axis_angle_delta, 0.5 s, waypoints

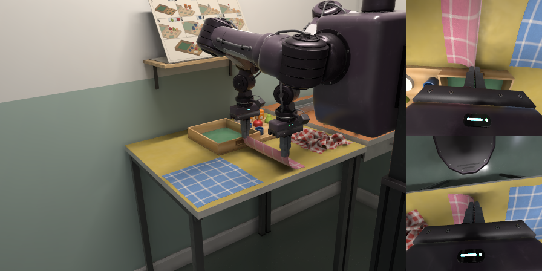R 301 43 69, 0 0 -100, 4 100 0, 2. L 525 37 70, -1 0 -100, 3 100 0, 2. Base. Camera -454 793 539, 81 -47 -35, -52 -85 -6

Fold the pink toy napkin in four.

right position: 0.2 3.2 -2.6; rotation: 0.55 -0.80 0.22 0.2; gripper: 0.0
left position: 0.1 3.2 -2.7; rotation: 0.91 -0.24 -0.35 0.3; gripper: 0.0
base: 0.0 0.0 0.0
